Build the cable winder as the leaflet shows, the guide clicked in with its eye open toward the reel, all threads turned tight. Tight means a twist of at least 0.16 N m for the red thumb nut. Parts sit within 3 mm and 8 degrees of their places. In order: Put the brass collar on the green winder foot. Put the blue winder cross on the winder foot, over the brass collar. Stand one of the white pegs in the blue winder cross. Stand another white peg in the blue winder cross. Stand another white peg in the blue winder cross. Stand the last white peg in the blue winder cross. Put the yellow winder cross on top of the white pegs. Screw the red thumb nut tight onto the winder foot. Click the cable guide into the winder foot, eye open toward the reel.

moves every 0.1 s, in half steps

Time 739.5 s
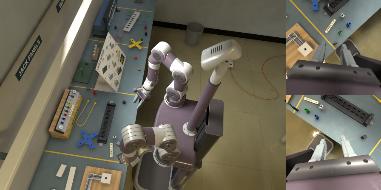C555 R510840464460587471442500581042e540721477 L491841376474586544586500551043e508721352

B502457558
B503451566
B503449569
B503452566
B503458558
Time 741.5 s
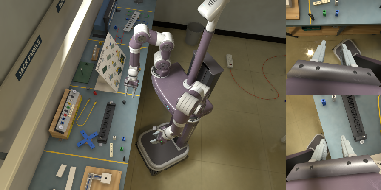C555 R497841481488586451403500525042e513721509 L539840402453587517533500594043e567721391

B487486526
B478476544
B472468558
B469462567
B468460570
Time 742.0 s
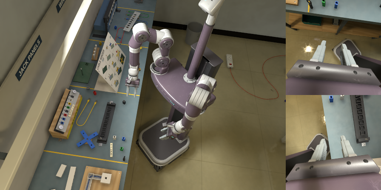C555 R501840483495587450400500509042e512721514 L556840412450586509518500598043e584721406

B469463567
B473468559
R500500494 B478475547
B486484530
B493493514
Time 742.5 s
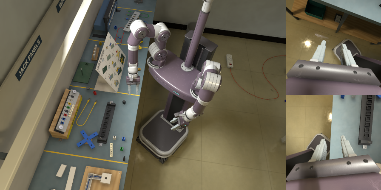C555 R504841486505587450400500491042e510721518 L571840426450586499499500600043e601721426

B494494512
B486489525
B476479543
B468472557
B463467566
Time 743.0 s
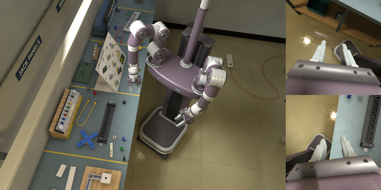C555 R508841487511587452402500479042e510721522 L582841436450586494487499599043e611721440

B461465570
B463466568
B467469562
B473475550
B481483535
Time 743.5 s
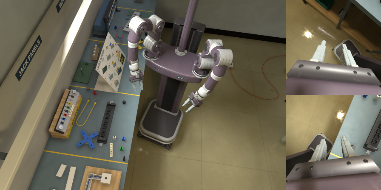C555 R514840495521587454409500459042e508721527 L596840460453586483466500594043e625721471

B490492518
hold
hold
hold
hold
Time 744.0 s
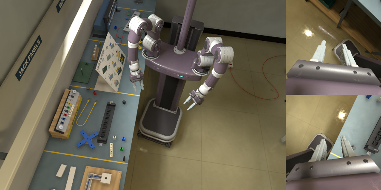C555 R515841495523587456411500454042e508721528 L599841464453586481462500592043e627721476

hold
R474488517500506500500
R450476526500514500500
R425468534500520500500
R410462540500524500500
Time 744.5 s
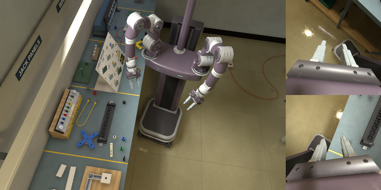C555 R506837500519587454408500462042e504718533 L599841465453586481462500593043e627721476

R403458547500526500500
R400456551501528502500
R400456551501528502500
R401454548501528502500
R401454548500526500500
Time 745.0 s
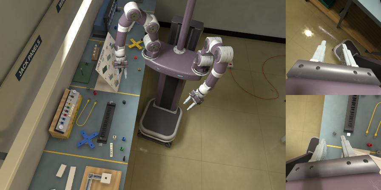C555 R481826512508586450401500485042e499710547 L599840465453586481462500593043e627721476

R401456548502526499500
R399458549503528501500
R397458549501528502500
R398462551501528502500
R396466552501528502500
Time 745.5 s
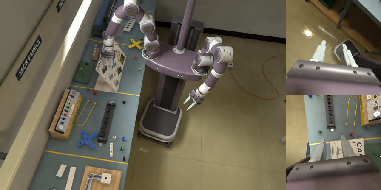C555 R454815525496586450400501509042e497707554 L599840465453586481462500593043e627721476

R397474554501528502500
R395482555500528500500
R394496557500530500500
R396510558501530502500
R403530560503530501500
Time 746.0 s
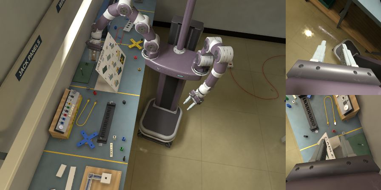C555 R428813539485587452406501533042e486713561 L599840465454586481462500593043e627721476

R410546561501532502500
R422564559501530504500
R434576556501528504500
R445588552501526502500
R456596547501526502500
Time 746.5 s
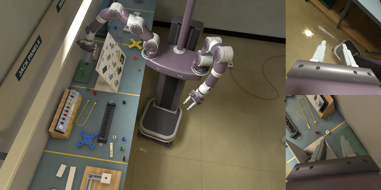C555 R409831554474587458417501555042e472729568 L599840465454587481462500593043e627721476

R466600546501524502500
R474602543501522502500
R481602540501522504500
R484596536501522504500
R490576528501518502500
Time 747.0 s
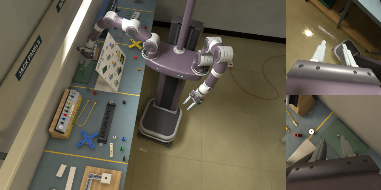C555 R402857564466587464429501570042e463750574 L599840465454587481462500592043e627721476

R493552520501512502500
R497526510
hold
hold
hold
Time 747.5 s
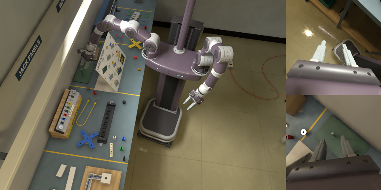C555 R401864567463587466433500574042e461756575 L599840465454587481462500592043e627721476

hold
hold
R504498499
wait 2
R502498499
hold
R499500498
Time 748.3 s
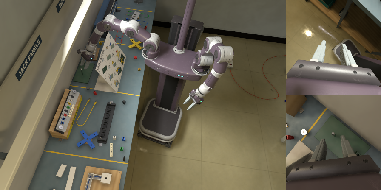C555 R401864566463587466433500574042e461756575 L599840465454587481462500592043e627721476

R493516494
R485534489
R479544485
R479544485
R483540485
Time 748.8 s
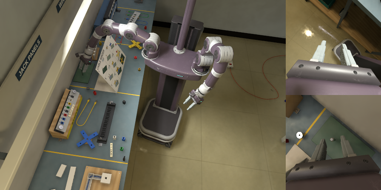C555 R397873564464587466432501574042e458766573 L599840465454587481462500593043e627721476

R484534487
R486530486
R489526489
R493514494
hold
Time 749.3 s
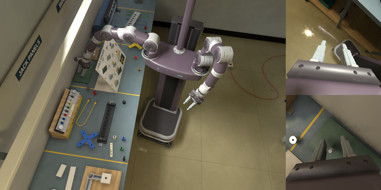C555 R394881561464587466433501574042e457775571 L599840465454587481462500592043e627721476

hold
hold
hold
R502498499500500500460
R502498499500500500460
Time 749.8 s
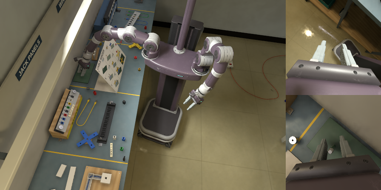C555 R393881561463587466433500574022e457775571 L599840465454587481462500592043e627721476

R502498499500500500462
hold
R501496502
R503492501
R503488501
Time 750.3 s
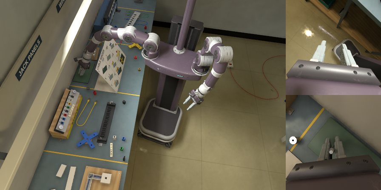C555 R394881560463587466433500574014e457775571 L599840465454587481462500592043e627721476

R505484502
R507478502
R507474502
R507470502
hold
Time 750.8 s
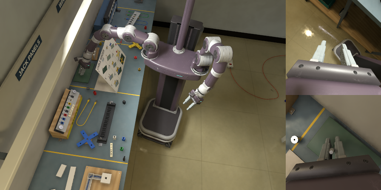C555 R394880560464587466433501574014e457772571 L598840465454587481462500592043e627721476

hold
R503468503
hold
R503472501
hold
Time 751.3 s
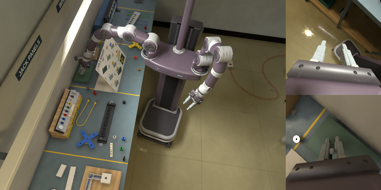C555 R395878560464587466433501574014e457771571 L598840465454587481462500592043e627721475

hold
R511482500501496502500
R519482499501492504500
R525484499501490504500
R523486499501490502500
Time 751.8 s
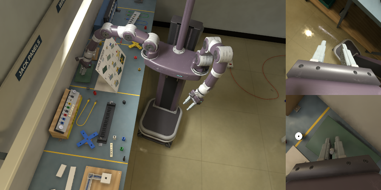C555 R397878559465586464429501571014e458770572 L598840465454587481462500592043e627721475

R522490502500492500500
R519494503501494502500
R513500506
R509502505
R507498506
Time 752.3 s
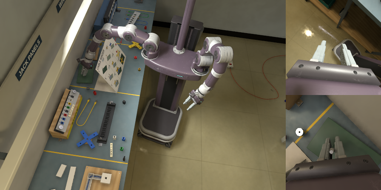C555 R400880558467587463425500567014e458771572 L599841465454587481462500592043e627721475

hold
hold
R506484504500500500500
hold
hold
hold
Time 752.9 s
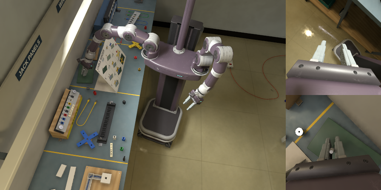C555 R400880559467587463425500567014e458771572 L598840465454587481462500593043e627721476

R507484502
hold
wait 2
R507482502
hold
hold
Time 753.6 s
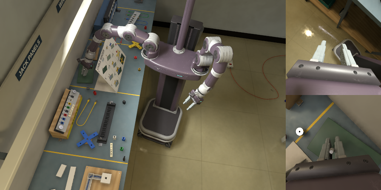C555 R400880559467587463425500567014e458770572 L598840465454587481462500592043e627721475

R505484502
hold
R504496500501500502522
hold
hold
hold
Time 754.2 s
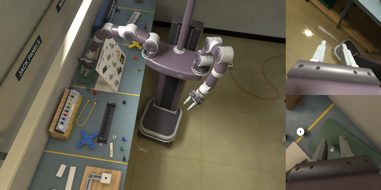C555 R400879558466586463425499567036e458770572 L599841465453586481462500592043e627721475

R505494502499500498500
R508472510
R515448516
R519430516
R517418506500496500500
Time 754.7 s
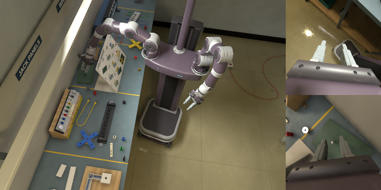C555 R403868561466586463425499567036e460762573 L599841465454587481462500592043e627721475

R513406490499490498500
R510400477501482497500
R511396468501478497500
R518396463499478498500
R525394460499478498500
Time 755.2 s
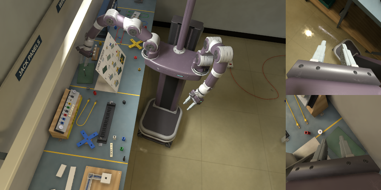C555 R405843555473587458416500554036e465741570 L599841465454587481462500592043e627721476

R536398456499476498500
R546402454499476498500
R558412451499476498500
R568422449499474498500
R579434445497472499500
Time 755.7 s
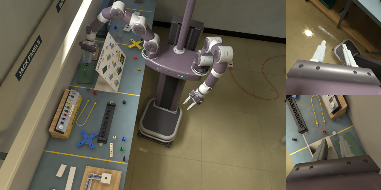C555 R416822544481587454407499538036e477722563 L599840465454587481462500592043e627721476

R589448443497472499500
R598466444499474498500
R603482444499474498500
R605496443499474498500
R603508446499474498500
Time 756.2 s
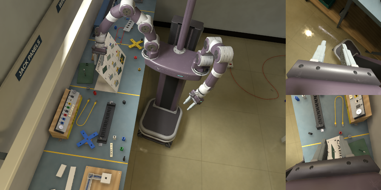C555 R443814528492587451401499514036e491711556 L599840465454587481462500592043e627721476

R605518450499474498500
R604526452499474498500
R602532453499474498500
R601538451499476498500
R600540454499476498500
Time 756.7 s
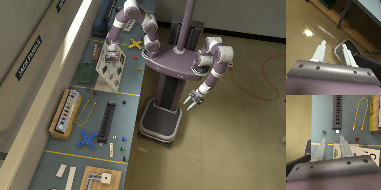C555 R468822515503587450400499492036e498709550 L599840465454587481462500592043e627721476

R598542455499476498500
R597544457499476498500
R597546457499476498500e498526458
R598546459500476500500
R600546458499474498500
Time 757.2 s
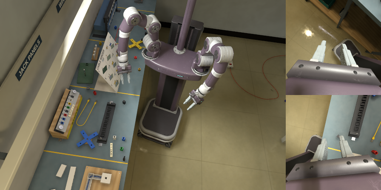C555 R493834504514587453404500471036e499715540 L599840465454587481462500592043e627721476

R596544460497476499500
R592542461497478499500
R580536468500480500500
R560526478500484500500
R538516487
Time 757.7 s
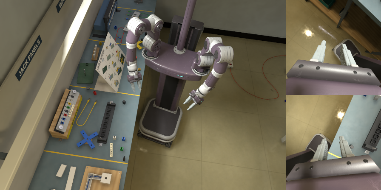C555 R511843495522587455410500456036e506723528 L599841465454587481462500592043e627721476

R517506495499496498500
hold
hold
hold
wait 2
R501500504
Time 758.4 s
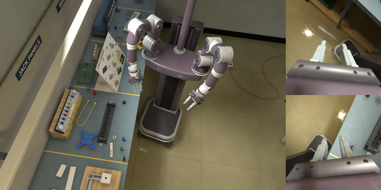C555 R513843495523587456411501455036e506724527 L599841465454587481462500592043e627721476

hold
hold
hold
B500501497
B501502487
B502505472
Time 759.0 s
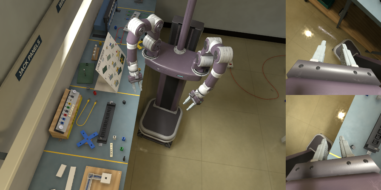C555 R513844496522587455410501457036e506724528 L597840464453586482464500593043e626721475

B503509457
B504512444
B505513434
B505514428
B505515426
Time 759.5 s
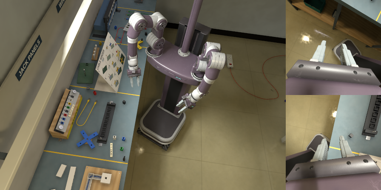C555 R507844508512587451403501478036e508724540 L583841458450587493486500599043e614721464

B505515426
B505514430
B505512438
B504510450
B503507464
